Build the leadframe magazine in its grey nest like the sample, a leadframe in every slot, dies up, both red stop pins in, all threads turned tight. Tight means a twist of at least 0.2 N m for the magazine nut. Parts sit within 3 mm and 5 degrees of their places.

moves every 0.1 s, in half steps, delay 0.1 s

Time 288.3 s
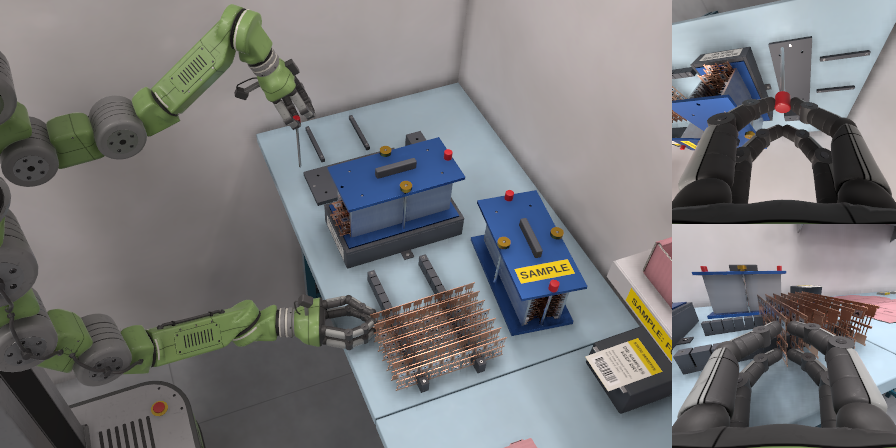C550 R507811449600499498498500400004t519491646i518511647m482510647r482491647e387774414 L475759547542591507484500599012t519512646i518484646m482494646r482504646e385738517

Rt500501500m500497499r500501500 Li497519492
Rt500508495i500485492m500482492r500514492 Li497519492
R499498498t500520487i500468480m500467480r500529480 Li497519492
Rt500528480i500458467m500457467r500540468 Li497519492
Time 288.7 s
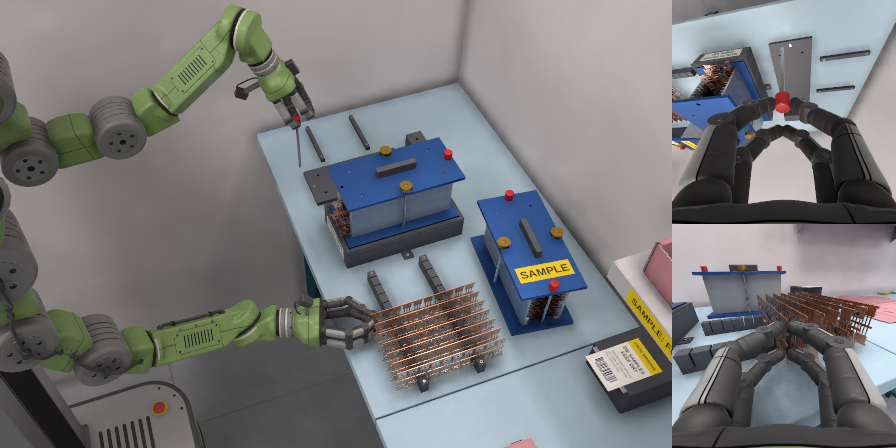C550 R507811449600499498498500400000t519494646i518509647m482509647r482494646e387774414 L475759547542591507484500599012t519512646i518484646m482494646r482504646e385738517

R496498497i500460469r500538470 Li497519492
Rm500459468 Li497519492
Rt500525483 Li497519492
R498498496500500500500i500460469r500537471 Li497519492
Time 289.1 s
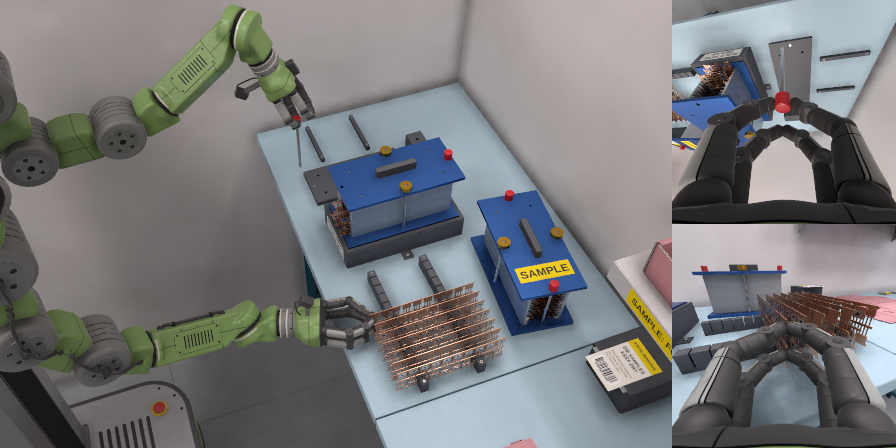C550 R507811449600500499499500400000t519497644i518507645m482507646r482496645e386774413 L475759547542591507484500599012t519512646i518484646m482494646r482504646e385738517

R497498495500496500500 Li497519492
R495498494502486499500 Li497519492
R492498493501474497500 Li497519492
R491496491501468497500 Li497519492
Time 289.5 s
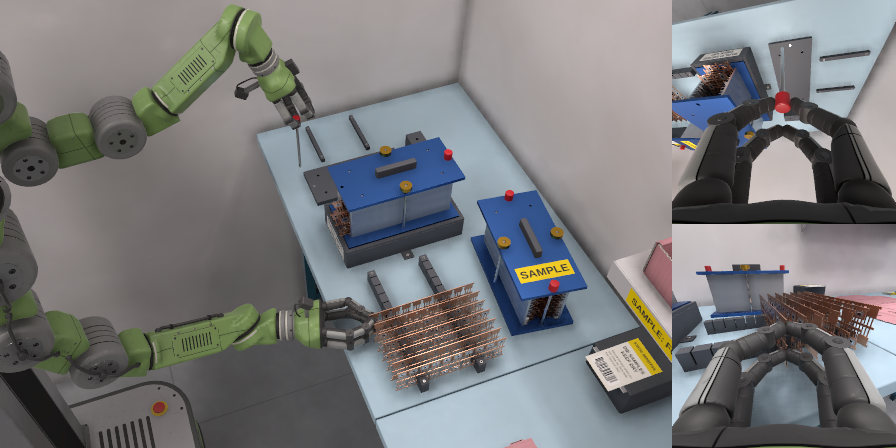C550 R507811449600500504504500400000t519497644i518507645m482507646r482496644e385774412 L475759548542591507484500599012t519512646i518484646m482494646r482504646e385738517

R488498490500468500500 Li497519492
R492500493500476500500 Li497519492
R495500496500486500500 Li497519492
R497486499500492500500 Li497519492
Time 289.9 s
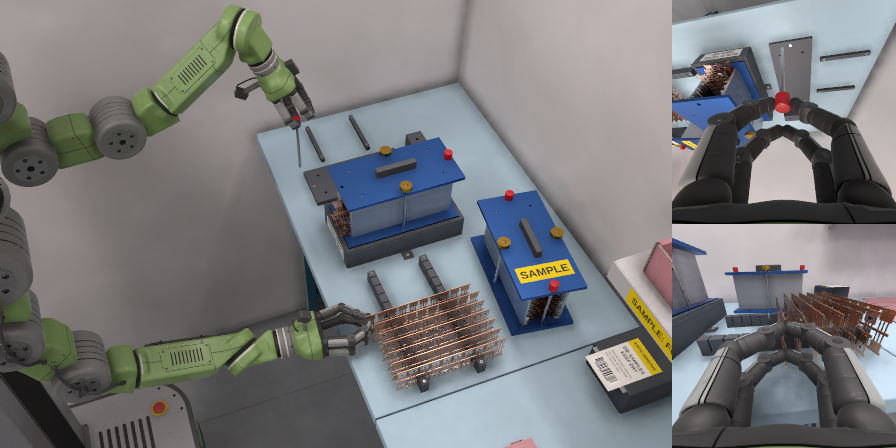C550 R505811448597500524524500403000t519496644i518507645m482506645r482496644e379777407 L475759547542591507484500599012t519512646i518484646m482494646r482504646e385738517

R497464499 Li497519492
R494442497 Li497519492
R487430496 Li497519492
R461432491504496500500i500461470m500461470 Li497519492
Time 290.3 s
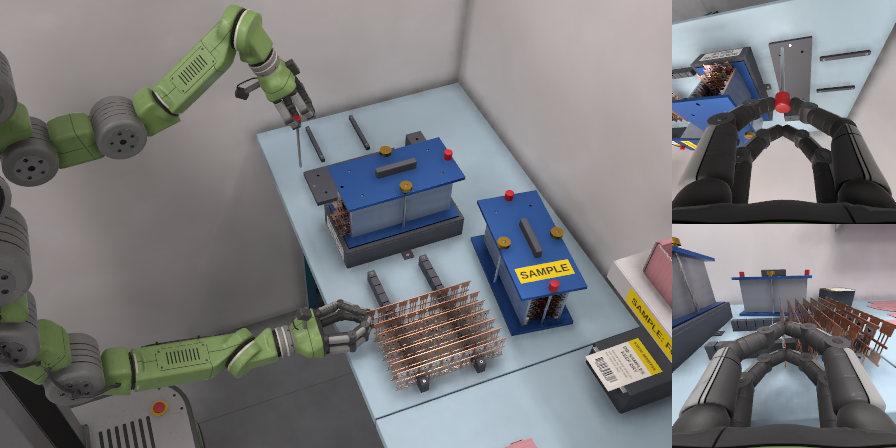C550 R504803447596500528528500404000t519496644i518507645m482506645r482496644e374776405 L475759547542591507484500599012t519512646i518484646m482494646r482504646e385738517

R427444486510492502500 Li497519492
R407464490525492505500 Li497519492
R404478510545494508500 Li496519492
R408488523558494512500 Li496519492
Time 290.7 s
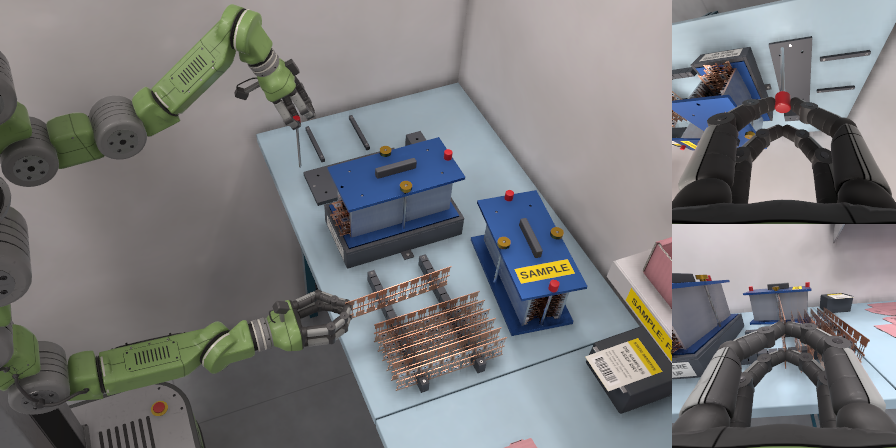C550 R492793445595501531531509405000t519496644i518507645m482506645r482496644e361775401 L475759547542591507484500599012t519512646i518484646m482494646r482504646e385738517

R413492527562496515500 Li496519492
R415494528560498516500 Li496519492
R415496528560498516500 Li496519492
R417494527562498515500 Li496519492
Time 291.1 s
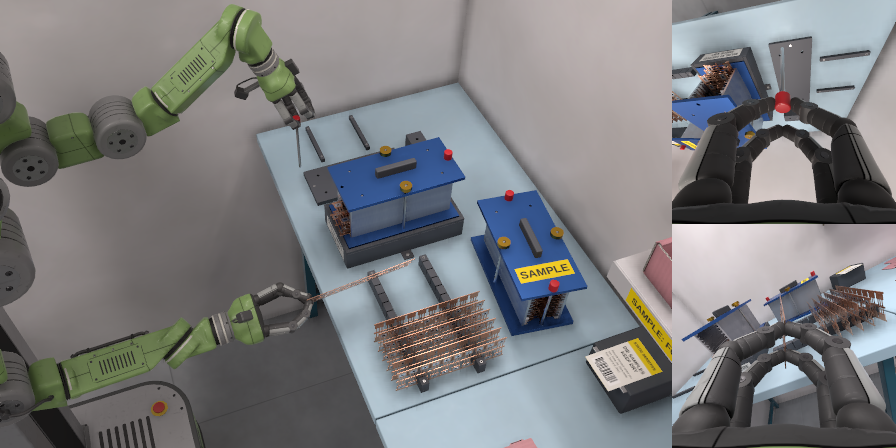C550 R474792450594498533530550418000t519496644i518507645m482506645r482496644e351770392 L475759547542591507484500599012t519512646i518484646m482494646r482504646e386738517

R417492527562498515500 Li496519492
R417494527560498516500 Li496519492
R415494528560498516500 Li496519492
R419494540560498516500 Li496519492
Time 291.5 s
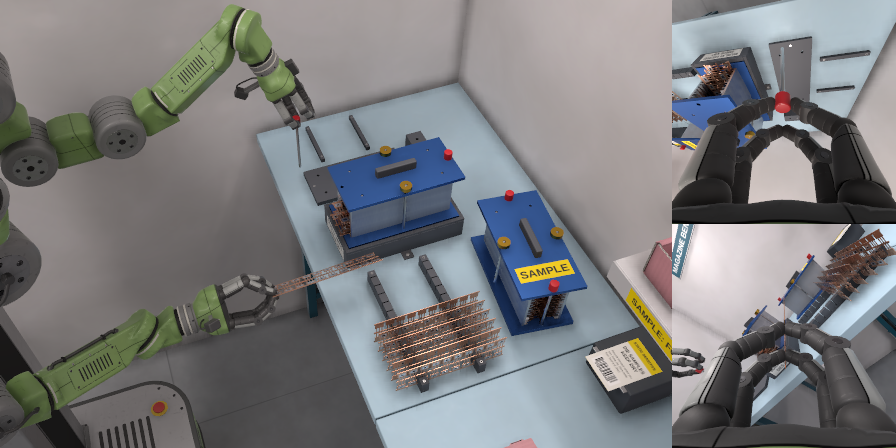C550 R457791455594496533522583448000t519496644i518506645m482506645r482496644e351766379 L475759547542591507484500599012t519512646i518484646m482494646r482504646e386738517

R424492558558498515500 Li496519492
R436492581549496513500 Li496519492
R450492598539496509500 Li496519492
R466492603529498508500 Li496519492
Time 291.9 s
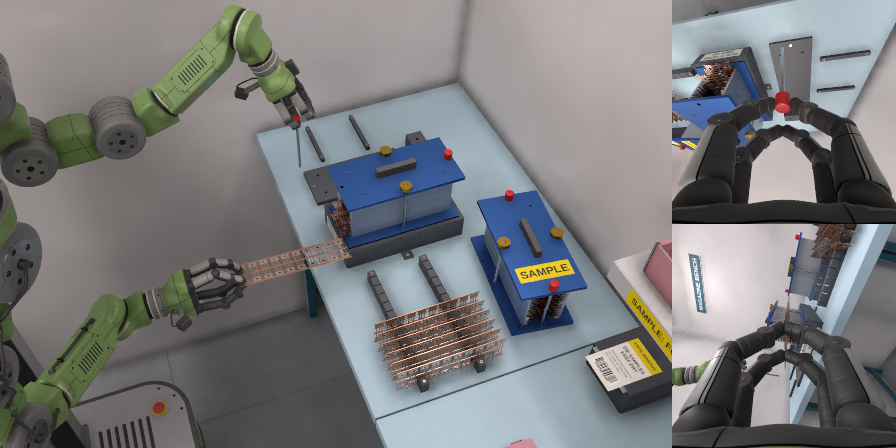C550 R441790466594494532511598485000t519496645i518506644m482506645r482496645e365768375 L475759547542591507484500599012t519512646i518484646m482494646r482504646e386738517

R478492600522498507500 Li496519492
R492494581513498504500 Li496519492
R508496559 Li496519492
R512498532503500501500 Li496519492
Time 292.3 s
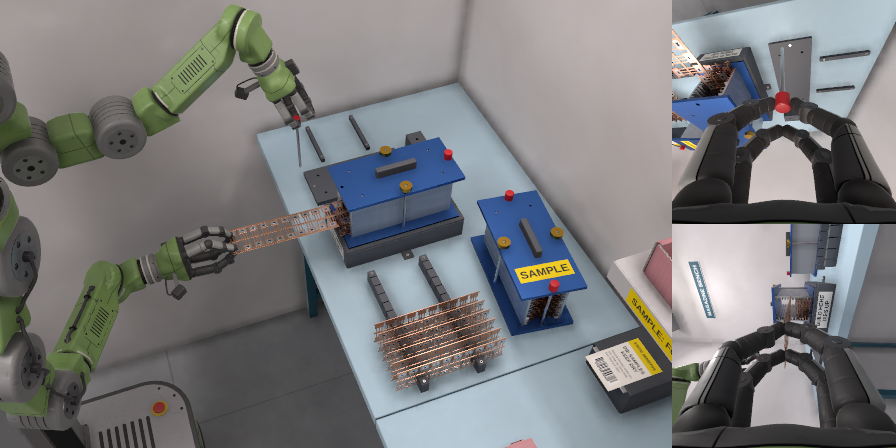C550 R437789486595494532506600501000t519496645i518506644m482506645r482496645e371773391 L475759548542591507484500599012t519512646i518484646m482494646r482504646e385738517

R506498512 Li496519492
R500498500 Li496519492
Li496519492
Li496519492
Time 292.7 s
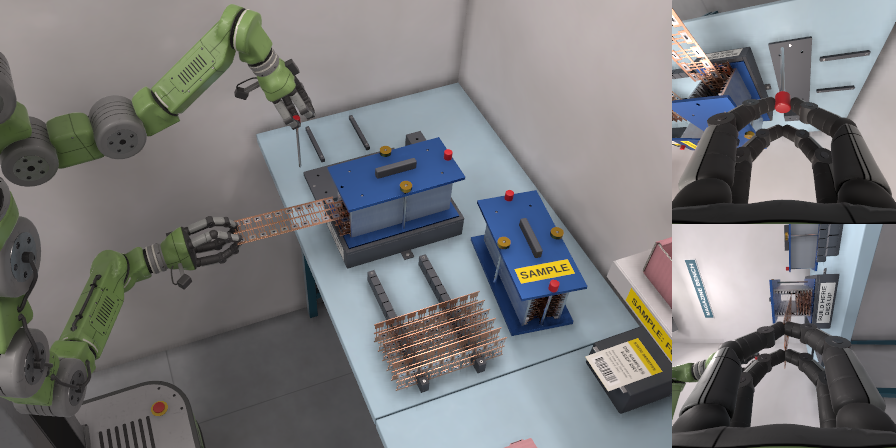C550 R438789490595494532505600503000t519496645i518506644m482506645r482496645e371773396 L475759547542591507484500599012t519512646i518484646m482494646r482504646e385738517

Li496519492
R500500500 Li496519492
R504506500 Li496519492
R507512501 Li496519492
R504510500 Li496519492
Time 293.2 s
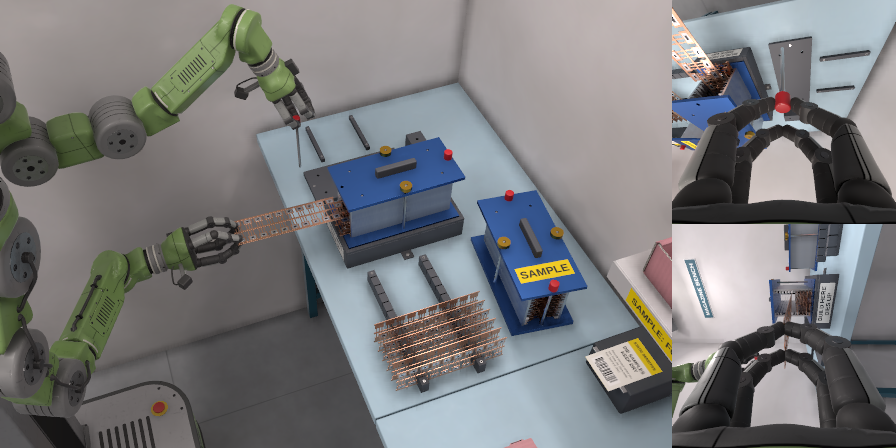C550 R439790490595494532505600502000t519496645i518506644m482506645r482496645e371773396 L475759547542591507484500599012t519512646i518484646m482494646r482504646e385738517

Li496519492
Li496519492
Li496519492
Li496519492
Li496519492
R498498496 Li496519492
Li496519492
